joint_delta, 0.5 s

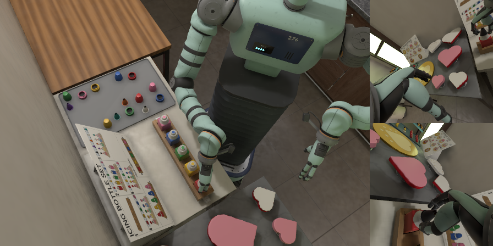R joints 30 13 -28 96 36 -96 61, 506 -86 116, -1 0 -100, 99 12 -1, 38, tips 12 14 104, 18 65 105, 4 65 105. L joints 71 79 -80 143 68 -87 117, 374 210 245, 0 0 -100, -100 0 0, 81, tips 13 10 103, 18 -89 104, 3 -90 105. Torso joints 344. Base. Camera 800 -135 1137, -44 -8 -90, -31 95 7

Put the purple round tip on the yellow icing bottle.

R488493560593549364539501t500500500i500500500m500500500 L500500500500500499501500 B500500500
